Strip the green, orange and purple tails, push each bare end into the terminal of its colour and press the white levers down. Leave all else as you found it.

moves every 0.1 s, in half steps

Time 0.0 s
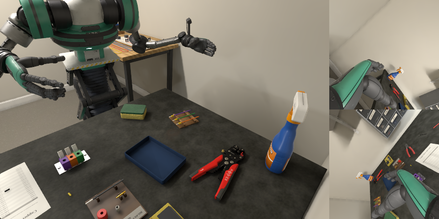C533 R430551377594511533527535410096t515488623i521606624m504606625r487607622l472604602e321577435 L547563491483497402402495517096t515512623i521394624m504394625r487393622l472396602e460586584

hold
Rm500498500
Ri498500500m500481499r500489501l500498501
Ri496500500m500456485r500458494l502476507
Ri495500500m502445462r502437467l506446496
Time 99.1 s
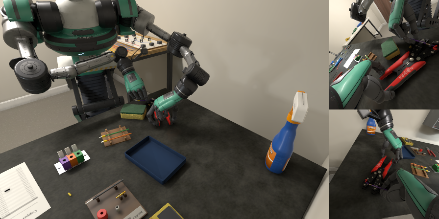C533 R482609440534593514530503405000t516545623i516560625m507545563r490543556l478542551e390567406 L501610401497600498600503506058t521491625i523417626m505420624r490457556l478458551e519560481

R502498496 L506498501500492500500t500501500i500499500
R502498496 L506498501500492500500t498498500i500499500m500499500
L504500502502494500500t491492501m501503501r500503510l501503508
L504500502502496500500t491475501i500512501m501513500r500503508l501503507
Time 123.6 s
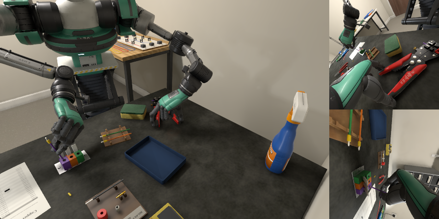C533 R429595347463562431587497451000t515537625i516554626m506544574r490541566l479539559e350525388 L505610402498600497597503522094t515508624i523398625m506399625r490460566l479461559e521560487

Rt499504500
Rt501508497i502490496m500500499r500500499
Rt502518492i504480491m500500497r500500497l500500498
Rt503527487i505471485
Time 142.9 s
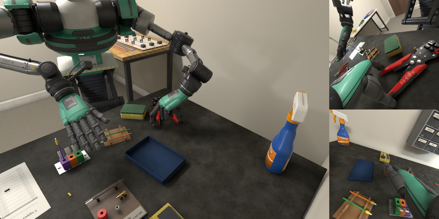C533 R453596367538592507546487412030t555604575i527643597m504654602r482645597l460623585e339532389 L505610402498600497597503522094t515508624i523398625m506399625r490460566l479461559e521560487

R532516545537506490500
R521512532527504493500
R509506515
R503502506
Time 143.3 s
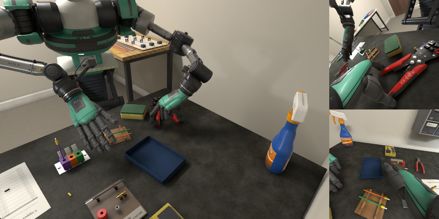C533 R457598374542588520543500410030t555604575i527643597m504654602r482645597l460623585e343534389 L505610402498600497597503522094t515508624i523398625m506399625r490460566l479461559e521560487

R500500500500502500500
hold
R500498500500500500500
hold
R500500500
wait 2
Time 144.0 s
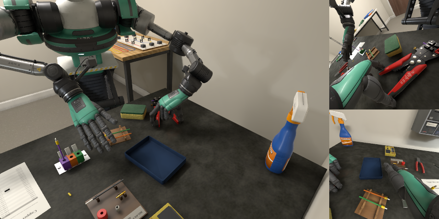C533 R457598374542588520543500410030t555604575i527643597m504654602r482645597l460623585e343534389 L505610402498600497597503522094t515508624i523398625m506399625r490460566l479461559e521560487

Rt503498501i499498502m500498501
Rt519481511i496491510m500477517r500491508l500499502
Rt521453529i492479518m500427520r502453523l502483513
Rt500425543i491471521m501400486r506411505l511439515
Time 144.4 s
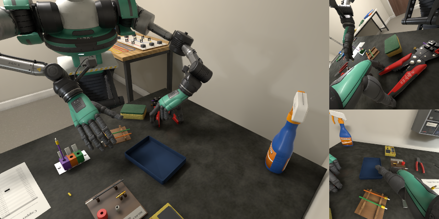C533 R457598374542588520543500410026t576573595i520628611m504600625r484613617l462611596e343534389 L505610402498600497597503522094t515508624i523398625m506399625r490460566l479461559e521560487

Rt456411538i493472516m502422455r507412465l517421484
Rt442430521m502466455r505448450l514441460
Rt460461504l511479465
Rt484482497m500499493l505498486
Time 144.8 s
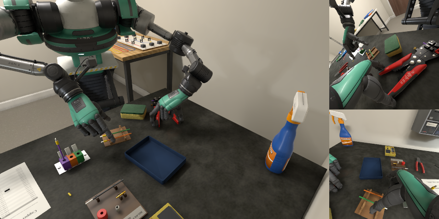C533 R457598374542588520543500410067t522493625i515606623m506543576r490540571l478538564e343534389 L505610402498600497597503522094t515508624i523398625m506399625r490460566l479461559e521560487

Rt491493498r500500494l501500495
Rt493501500i500496502l500501496
Rt496509501i500486502
Rt499511501i500482502
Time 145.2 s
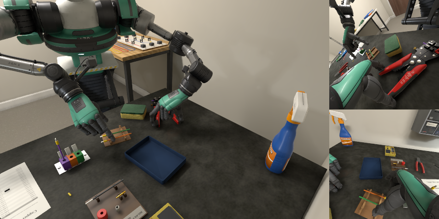C533 R457598374542588520543500410059t516495625i515596626m506543574r490540566l478539560e343534389 L505610402498600497597503522094t515508624i523398625m506399625r490460566l479461559e521560487

Rt500512500
Rt500510500i500490500
Rt500511500i500489500
Rt500512500i500489500
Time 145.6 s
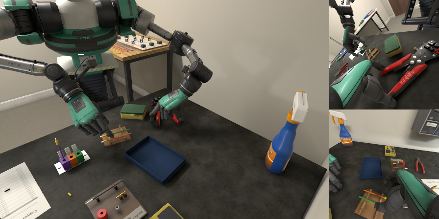C533 R457598374542588520543500410041t516507625i515582626m506543574r490540566l478539560e343534389 L505610402498600497597503522094t515508624i523398625m506399625r490460566l479461559e521560487

Rt500511500i500489500
Rt500510500i500488500
Rt500509500i500487500
Rt500509500i500493500
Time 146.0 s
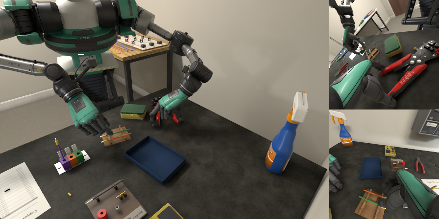C533 R457598374542588520543500410020t515520625i515568626m506543574r490540566l478539560e343534389 L505610402498600497597503522094t515508624i523398625m506399625r490460566l479461559e521560487

Rt500511500i500494500
Rt500501499i500495499
Rt500509497i501486496m500500498r500500499l501500498
Rt500503500i500499500m501500500r500500501l501500500
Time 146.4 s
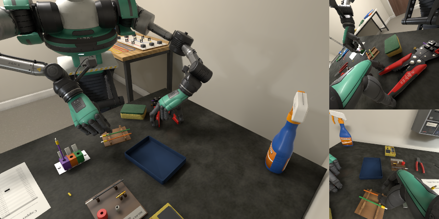C533 R457598374542588520543500410004t516530623i516555624m506543573r490540565l479539559e343534389 L505610402498600497597503522094t515508624i523398625m506399625r490460566l479461559e521560487

Rm500500501r500500501
Rt499501501
Rt500501500
hold
Rt500501500
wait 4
R500502502
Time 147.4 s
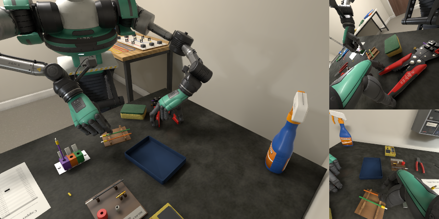C533 R457598374542588520543500410004t515532624i516561626m506543575r490540566l479539560e343534389 L505610402498600497597503522094t515508624i523398625m506399625r490460566l479461559e521560487

R509518507
R517536510
R517542510
R511534505e516512498
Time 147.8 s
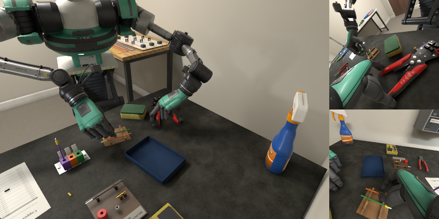C533 R459604375542588520543500410004t515532624i516561626m506543575r490540566l479539560e346538388 L505610402498600497597503522094t515508624i523398625m506399625r490460566l479461559e521560487

R504528504e510510501
R500524502e504512502
R498516502
R500508500
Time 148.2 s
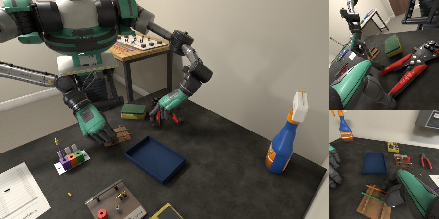C533 R460608376542588520543500410004t515532624i516561626m506543575r490540566l479539560e347540389 L505610402498600497597503522094t515508624i523398625m506399625r490460566l479461559e521559487

hold
hold
hold
Rt500505500i501494500
hold
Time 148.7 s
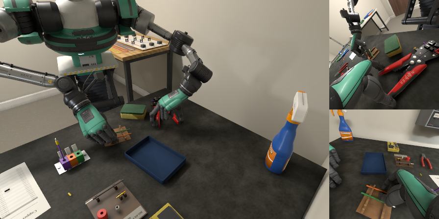C533 R460609376542588520543500410004t515533624i516560626m506543575r490540566l479539560e348540389 L505610402498600497597503522094t515508624i523398625m506399625r490460566l479461559e521559487

Rt500505500i501494500
Rt500504500i500494499
Rt500504500
Rt500502499i500497499r500500499
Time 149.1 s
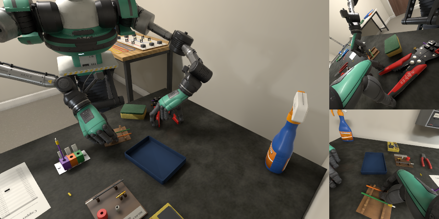C533 R460609375542588520543500410000t515538625i516554626m506543575r490540566l479539560e348540389 L505610402498600497597503522094t515508624i523398625m506399625r490460566l479461559e521559487

Rt500506498i501494498m500500497r500500497l500500498
Rl500500497
Rt500506498i501493498m500500497r500500497
Rm500500497r500500497l500500497
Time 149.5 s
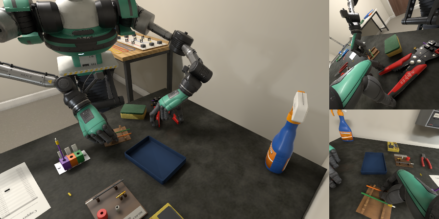C533 R460609375542588520543500410000t515538624i516553626m506543572r490540563l479539557e348540389 L505610402498600497597503522094t515508624i523398625m506399625r490460566l479461559e521559487

Rm500500497r500500497
Rm501500497l500500498
R500492500m501500497r500501498l500501498
R500482500
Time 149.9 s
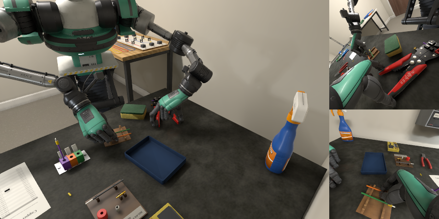C533 R460609375542588520543500410000t515538624i516553626m507544568r490540560l479540555e348540389 L505610402498600497597503522094t515508624i523398625m506399625r490460566l479461559e521559487

R500464502
R501444506
R507442529500502502500e504472498
R518458565500508504500e522480494
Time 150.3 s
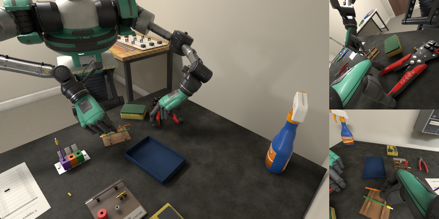C533 R460599377542589520542500409000t515538624i516553626m507544567r490541559l478540554e347536388 L505610401498600497597503522094t515508624i523398625m506399625r490460566l479461559e521559487

R527478598501512506500e548496493
R533492611499514508500e568508493
R533496613499514508500e582510498
R531498616501514508500e593512503
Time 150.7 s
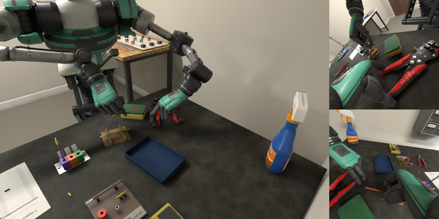C533 R466597398539591516533502406000t515538624i516553626m507544567r490541559l478540554e359536387 L505610402498600497597503522094t515508624i523398625m506399625r490460566l479461559e521560487

R531496614501514508500e599510511
R531498616499514508500e608514520
R535500609499514506500e609516530
R534506599501512506500e602518536
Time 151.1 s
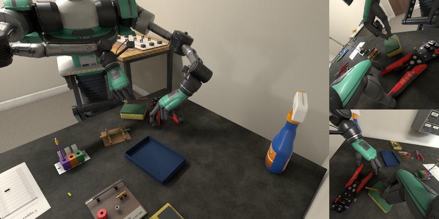C533 R472596421536592511524502403000t515538624i516553626m507544567r490541559l478540554e380539391 L505610402498600497597503522094t515508624i523398625m506399625r490460566l479461559e521559487

R534512581500508504500e586518538
R536520565500504504500e572520537
R537524551e556528537
R534524539e539542532
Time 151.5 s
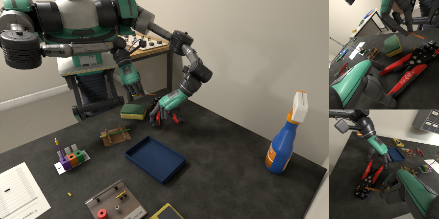C533 R479600435534593510520503402000t515538624i516553626m507544567r490541559l478540554e396543399 L505610402498600497597503522094t515508624i523398625m506399625r490460566l479461559e521559487

R523518526e522538524
R511510511e509522511
R502500502
hold
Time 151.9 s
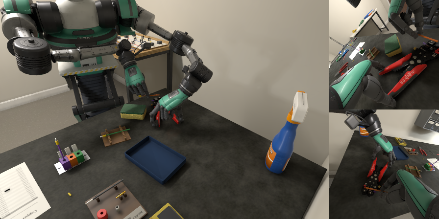C533 R483602439534593510520503402000t515538624i516553626m507544567r490541559l478540554e399548402 L505610402498600497597503522094t515508624i523398625m506399625r490460566l479461559e521559487

hold
hold
R500506500498506500500e505512508
R500510500496512500500t502506498i501494498r499501499e508524515
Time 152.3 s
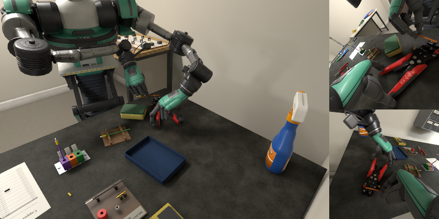C533 R482603439534594508517503402000t515538624i516553626m507544567r490541559l478540554e399549402 L505610402498600497597503522094t515508624i523398625m506399625r490460566l479461559e521559487

R500514502498514502500e508530517
R500516500498510502500e506528516
R500518500e501526512
R502516500500502500500e499524510
